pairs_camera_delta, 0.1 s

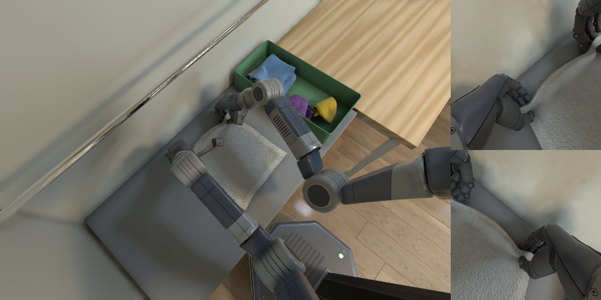R 5 -107 875, -3 47 88, -84 -49 23, 9, tips 16 39 121, 21 61 124, 4 66 124, -12 64 122, -27 66 109. L -121 26 819, 10 34 94, 61 72 -33, 19, tips 15 -31 124, 21 -64 125, 4 -64 125, -13 -64 122, -28 -66 109. Camera 775, -3 -40 -92

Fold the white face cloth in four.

R: position x=+0 y=+1 z=+0 grip=-9 thumb thumb_x=+0 thumb_y=+4 thumb_z=-1 index index_x=+0 index_y=-3 index_z=-1 middle middle_x=+0 middle_y=-3 middle_z=-1 ring ring_x=+0 ring_y=-3 ring_z=+0 little little_x=+0 little_y=-3 little_z=+0 | L: position x=+0 y=+1 z=+1 rotation rx=+0.1 ry=+0.0 rz=-0.1 grip=-6 thumb thumb_x=+0 thumb_y=-7 thumb_z=-1 index index_x=+0 index_y=+4 index_z=-1 middle middle_x=+0 middle_y=+2 middle_z=+0 ring ring_x=+0 ring_y=+4 ring_z=+0 little little_x=+0 little_y=+4 little_z=+0
